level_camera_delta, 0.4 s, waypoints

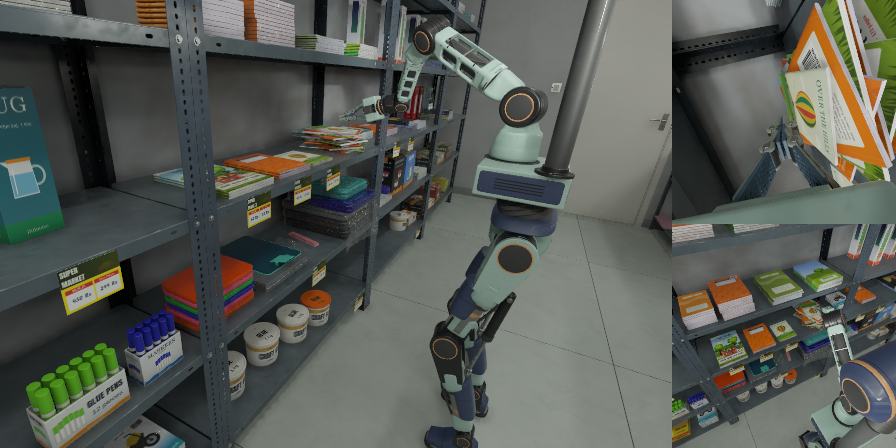R 41 179 1696, -81 32 49, 27 95 -17, 0. Base. Camera 1263, 2 38 93, 100 -5 0

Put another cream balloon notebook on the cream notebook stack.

R445540540495495490501 B500500500
